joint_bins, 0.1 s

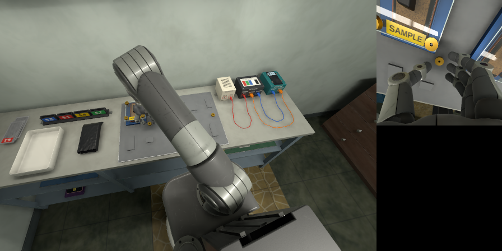R joints -24 53 -12 91 4 44 76, 635 163 62, 0 0 -100, 12 -99 0, 36, tips 0 -31 176, 30 29 178, 0 28 178, -30 28 178. Torso joints 859. Camera 5 132 894, 50 -20 -84, -36 -93 0

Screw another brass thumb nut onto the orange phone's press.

128 128 128 128 128 128 128 60 128 128 128 128 128 128 128 128 128 128 128 128 128
